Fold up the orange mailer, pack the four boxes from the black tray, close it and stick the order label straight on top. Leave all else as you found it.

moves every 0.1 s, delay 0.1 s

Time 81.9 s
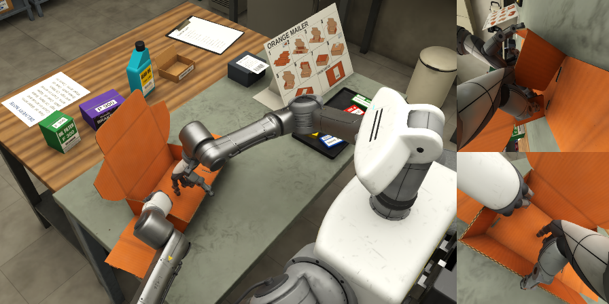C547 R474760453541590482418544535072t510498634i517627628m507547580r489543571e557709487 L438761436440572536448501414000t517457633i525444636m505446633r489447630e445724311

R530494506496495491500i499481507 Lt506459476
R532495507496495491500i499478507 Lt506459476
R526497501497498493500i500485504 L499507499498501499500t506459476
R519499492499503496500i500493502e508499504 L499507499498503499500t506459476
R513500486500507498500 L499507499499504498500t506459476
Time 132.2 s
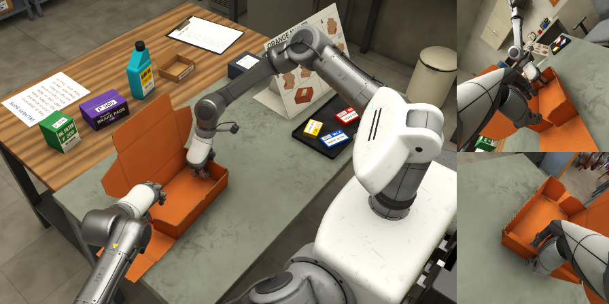C547 R481763478515596524446528421004t516537633i524557632m501558632r489547559e554659496 L448733418501593538454534418040t514477634i525421636m507421635r489421631e434686293

Rt505540479i499489495
Rt505540479
Rt505540479
Rt505540479m499486492
R504513503498501500500t505540479
R504515504497501501500t505540479
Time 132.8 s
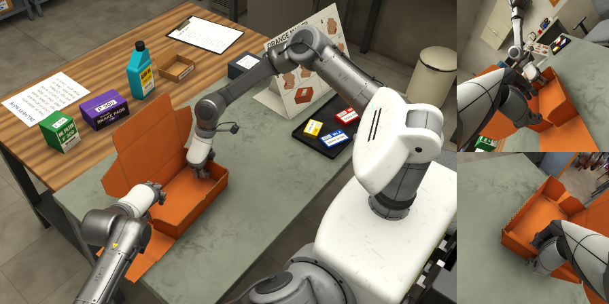C547 R481763478515596524445528421004t516537633i525557632m507558632r489547559e554659496 L448733418501593538454534418040t514477634i525421636m507421635r489421631e434686293

R505518504496501501500t505540479
R505519504496501501500t505540479m497487493
R505519504t505541479i498491496
Rt505541479
Rt505541479
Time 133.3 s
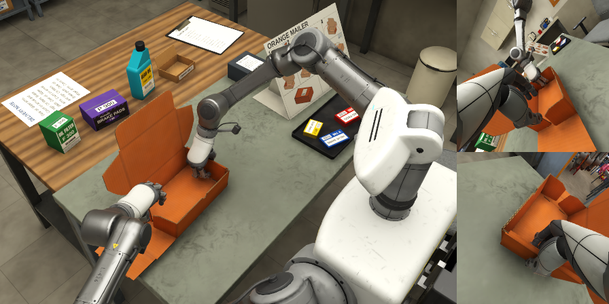C547 R481764478512597519444523420003t516536633i525555631m504556630r489547559e557662497 L448733418501593538454534418040t514477634i525421636m507421635r489421631e434686293

R505515504t505541479
Rt505541479
Rt505541479
Rt504534485i498493498m502490496
R504512503500501498500t501514496i499497499m501496499
R504509503502502497500t500499500i500500499m499500500
R504506502504502497500i500500499m498501500
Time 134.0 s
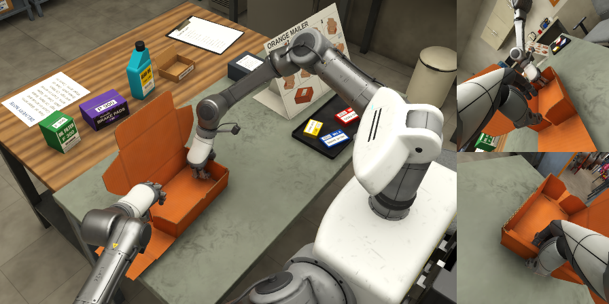C547 R481765478514597520444525421004t516535633i525556631m505556631r489547559e556662497 L448733418501593538454534418040t514477634i525421636m507421635r489421631e434686293

R502499500504501497500i500501500
R502493498504501497500t500500499m500502500
R501491497504501497500
R501487498506501496500i500499500
R500482499506500495500t500503501i500509504m503506504r500496511
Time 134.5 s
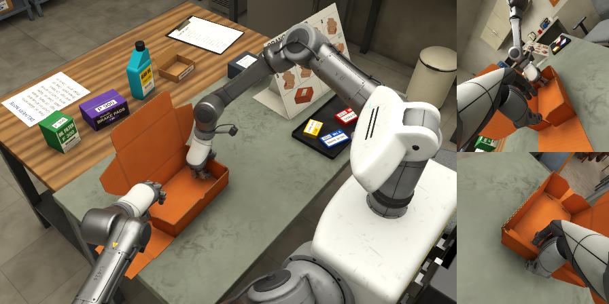C547 R482763479520594527444534424009t516533633i525558631m504559631r489547560e552657495 L448733418501593538454534418040t514477634i525421636m507421635r489421631e434685293

R500478500t501510499i500506503m503503503r500497509
R501478499t501516496i499498500m502498500r500499503
R502485501496500503500t501510497i499496499r500500497
R503494502491500507500t500506499r500500497 L502499500500500500500
R504498503489500508500t500502500i500499500m500499500r500501497
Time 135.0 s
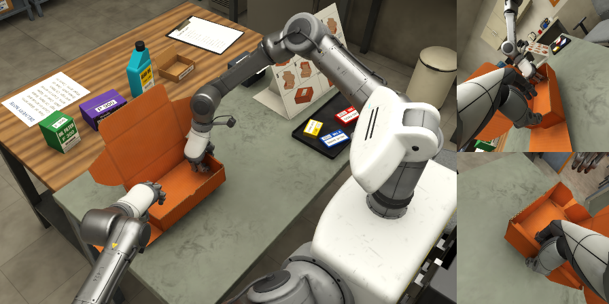C547 R482754479520594528445534424007t517539632i525564634m506561633r489544566e552648493 L448733418501593538454534418040t514477634i525421636m507421635r489421631e434685292

R503499503489500509500t499500500i501500500r500501497
R503499502489500509500t499500500m500503501
R503500502489501508500t499500500i500501500m500503501r500500499
R502504501493501506500t500501500r500499501
R502508500497500503500m500501501r500499502
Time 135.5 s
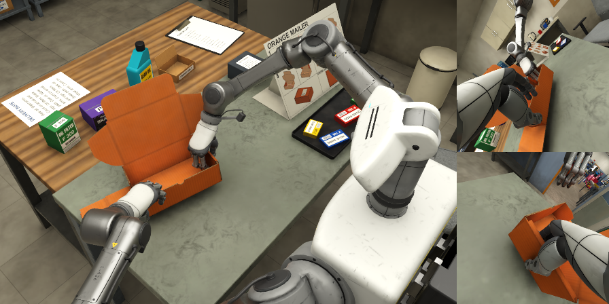C547 R482754479506599508441510420014t516534634i525566635m506563634r489545564e565659501 L448733418501593538454534418040t514477634i525421636m507421635r489421631e434685292

R501509500r501499503
R500507499t500502500m500501501
R501506499i501500500r500500502
R502505500r500500502
R501503500t500501500
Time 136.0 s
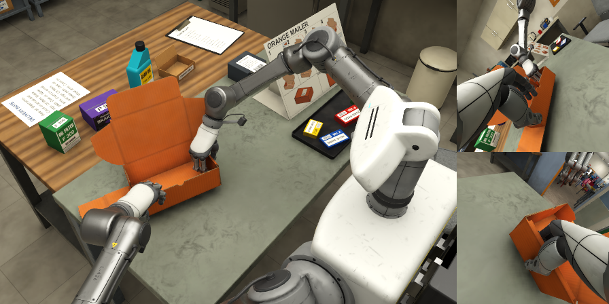C547 R482759479505600507441508420015t516534635i526567635m506564635r489544568e566664502 L448733418501593538454534418040t514477634i525421636m507421635r489421631e434685292

Ri500499500
Rr500499501
R501499499
hold
hold
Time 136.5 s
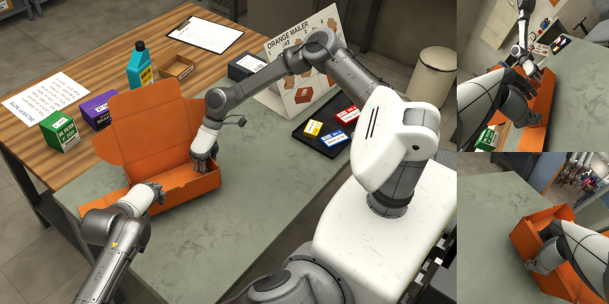C547 R482760479505600507441508420016t516533635i526568635m506564635r489543569e566665502 L448733418501593538454534418040t514477634i525421636m507421635r489421631e434685292

R501501500501503499500t500501500i500499500
R501504500502506498500t500501500i500499500
R501504499503507498500t500499500i500501500
R501504499503508497500m500501500
R500502501504509496500t500499500i500501500m500502500
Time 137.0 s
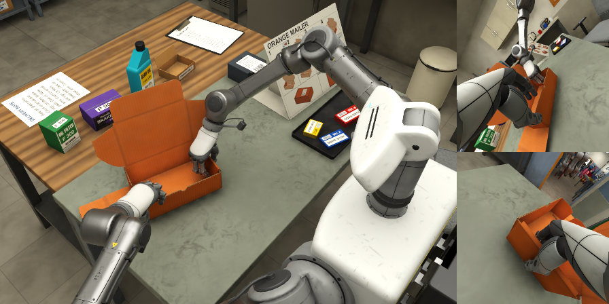C547 R482761479508599509434513426018t515532635i526569636m506564635r489543569e565663501 L448733418501593538454534418040t514477634i525421636m507421635r489421631e434685292

R499500504505510494500t500499500i500501500m500502500
R498499504506510493500t499496499i500504499m500505500
R497499504506510493500t499493499i499508499m500510500r500500501
R497499504506510493500t499494499m500511500
R498499505506510492500t500497499i500503500m500508499r500500501
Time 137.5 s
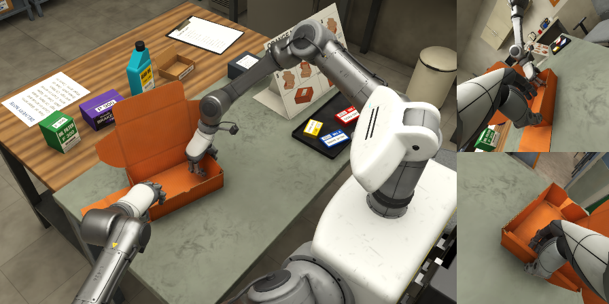C547 R481762482523596516424528441033t514525634i526576635m506574635r489543570e557655497 L448733418501593538454534418040t514477634i525421636m507421635r489421631e434685292

R498499505506510493500t500501500i500499501r500500501
R498498505506509494500t500504500i500501501e482498489
R499498503504505496500t501512498i499497499m500495499r500500499
Rt502521495i499491498m500489498r500500497
R501499500t502522494i499489498m500486497r500500497
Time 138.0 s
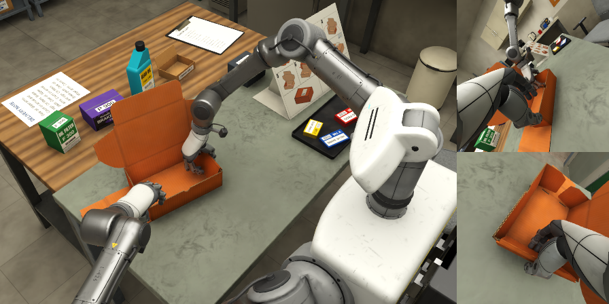C547 R480762484535591520420540456030t515531633i525576635m507578634r489543570e548650491 L448733418501593538454534418040t514477634i525421636m507421635r489421631e434685292

R501499500500500500500t499511497i499494499r500500497
Rt498504499i500497499m500495499r500500497
Rt498500500i501500500m500498500r500500497
Rt497503500i500499500m500495499r500500497 Lt500497500i500503500m500502500r500501500
R502500500498500499500t499517494i499492498m499489496r500501497 Lt501494500i500506500m500505500r500505500
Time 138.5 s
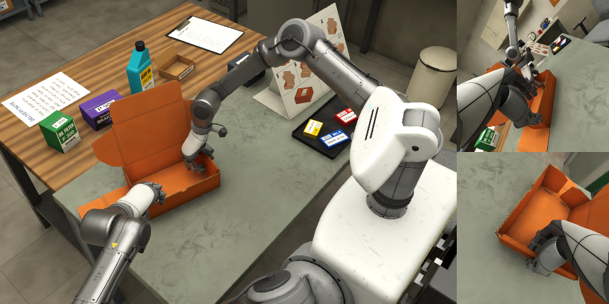C547 R480761484535592520420540456017t517537632i525570634m507570634r489544565e548650491 L448733418501593538454534418040t514477634i525421636m507421635r489421631e434685292

R502500500495501497500t502532486i498485495m499482493 Li500506500m500505500
R501500501494501497500t502533483i498485494m499482491r500501498 Lt501495500i500506500m500505500r500505500
R501499501495500497500t501532484i498485495m499483492r500501498 Lt501496500i500506500m500505500r500505500
R502499500497500498500t501531484i498484494m499482492 Lt501496500i500506500m500505500r500505500
Rt501531484m500481492r500501499 Lt501496500i500506500m500505500r500505500
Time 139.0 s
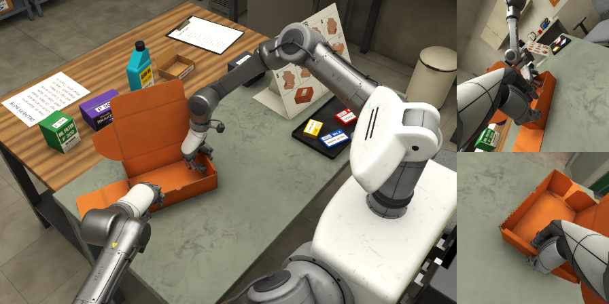C547 R480762484539591512422540453006t518543631i524565633m505566633r489546561e548654492 L448733418501593538454534418023t515469634i525431636m507429635r489429631e434685292

R502500500t501532483i499483493 Lt501496500i500506500m500505500r500505500
Rt500533483i499483494m500481491 L504499501t501496500i500506500m500505500r500505500
R506500501500498498500t500533483 L517500510500497501500t501496500i500507500m500505500r500505500
R510500502500496498500t500533483 L532501520501493501500t501496500i500507500m500505500r500505500
R513501502500495498500t500533483 L539500525502492501500t501496500m500505500r500505500
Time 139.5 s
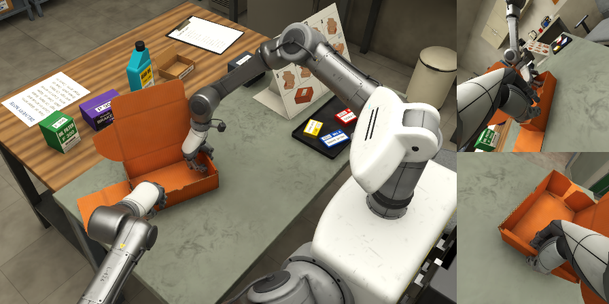C547 R481761484538592512422539451006t517542632i525564634m508565633r489546561e549655493 L452733421499593538456534416007t516463634i525441636m507437635r489437631e434688294

R515500502500494498500t499533483 L540499525502492502500t501496500i500503499m500505500r500505500
R516500502501493498500t499533483 L539499525502492502500t501496500m500505500r500505500
R517500503501493498500t499533483 L539499525502491502500t501496500m500504500
R517500503500493498500t499533483 L539499524502491502500t501496500r500502500
R518500503500493498500t499533483 L539500524502492502500t500496499i499503499m500502499
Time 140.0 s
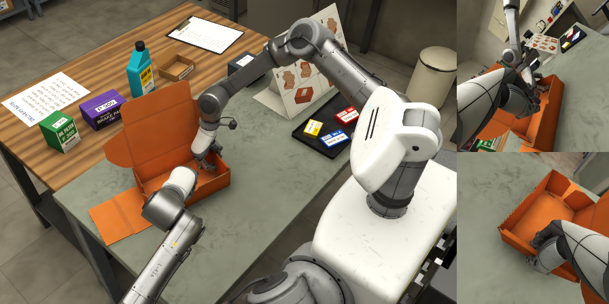C547 R489762486536592517428539443006t517542632i525564634m508565633r489546561e554653495 L472733435491592539469535411000t517457634i525445635m507445636r489444631e439714311

R518500502500492498500t498533483i498484493 L539500524502492502500t502483493i497511496m500506497
R517500503500492497500t498533483 L539500524501492501500t504468484i495519491m499510495
R516500502501493497500t498533483 L538501525501493501500t503475488i497515493m499507496
R515500502501494498500t498533483i497485494 L536502527502493502500t503486494i497510496m499503498
R513500501500495498500t498533483 L534503529501494502500t501496498i496503498m500499500
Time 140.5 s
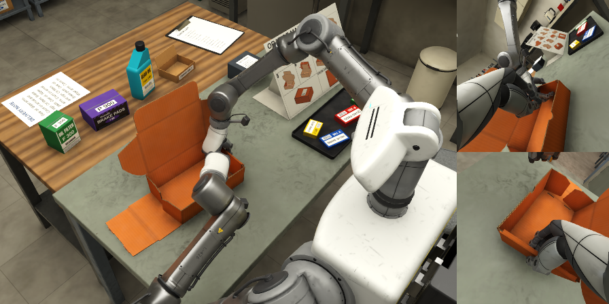C547 R497762488534592522436539434006t517542632i526564634m508565633r489546561e561652498 L492734449483590540482537409000t518451632i529447635m506449634r489445631e453733336

R510500501500495498500t498533483 L531505531501496501500t499503500i497500500m500498501
R506501500t497532483 L526507533
R502503499t497532483 L523509534t500501500
R501504499t497532483 L522510535i499502499
R501505499t497533484 L519510532e517498527
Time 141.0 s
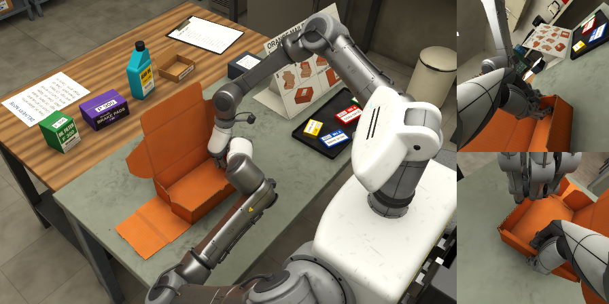C547 R501762489532592523439539430006t517542632i525564634m508565633r489546561e564652500 L507738468480590539486537408000t518455633i526445636m506447634r489445631e467739358

Rt497533483 L512506520
Rt497533483
Rt496533483
Rt496533483
Rt496533483
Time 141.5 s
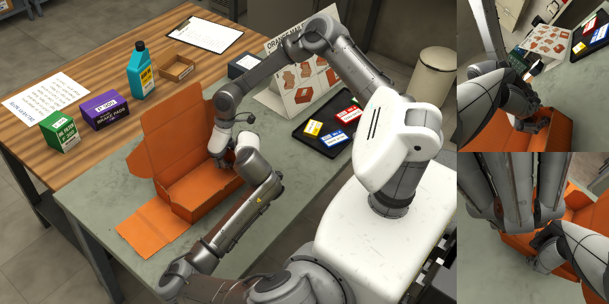C547 R501762489532592522439538430006t517541632i525563633m508564633r489546561e564653500 L511740475480590539486537408000t518455633i525445635m506447634r489445631e472739365

Rt496533483
Rt496533483 L499499498
Rt496533483
Rt495533483
Rt495533483i498486494
Rt495533483 L500499499
Rt495533483i497487494
Rt495533483i497487495 L498502498500502500500
Rt495533483 L496509497500505500500
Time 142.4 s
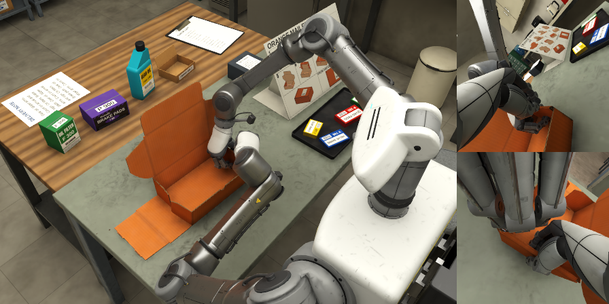C547 R501762489532592522439538430006t517541632i526563633m508564633r489546561e564653500 L511740475480590540486537408000t518455633i525445635m506447634r489445631e472739365

Rt494533483 L495514497500505500500
Rt494533483 L497512498500503500500
Rt494533483 L499509500
Rt494533483 L500507500
Rt494533483 L500505500
